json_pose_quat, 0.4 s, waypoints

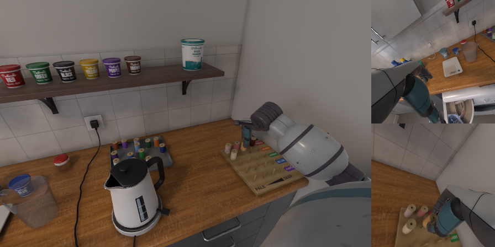R 458 -713 115, 5 -6 -100, 67 -74 8, 12, tips 22 34 153, 23 78 155, 9 55 80. L 447 455 327, 0 0 -100, -100 0 0, 119, tips 21 14 152, 30 -130 154, 6 -130 154. Base. Head -39 32. Camera 119 -57 631, 66 -54 -52, -64 -77 0
{"right": {"position": [0.458, -0.713, 0.115], "rotation": [0.038, 0.932, 0.361, 0.011], "gripper": 0.012, "thumb": [0.022, 0.034, 0.153], "index": [0.023, 0.078, 0.155], "middle": [0.009, 0.055, 0.080]}, "left": {"position": [0.447, 0.455, 0.327], "rotation": [0.000, -0.707, 0.707, 0.000], "gripper": 0.119, "thumb": [0.021, 0.014, 0.152], "index": [0.030, -0.130, 0.154], "middle": [0.006, -0.130, 0.154]}, "base": [0.000, 0.000, 0.000], "head": [-0.689, 0.551]}

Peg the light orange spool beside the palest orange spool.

{"right": {"position": [0.458, -0.713, 0.106], "rotation": [0.037, 0.932, 0.361, 0.010], "gripper": 0.000, "thumb": [0.022, 0.044, 0.151], "index": [0.025, 0.068, 0.152], "middle": [0.009, 0.055, 0.079]}, "left": {"position": [0.447, 0.455, 0.326]}, "head": [-0.684, 0.552]}
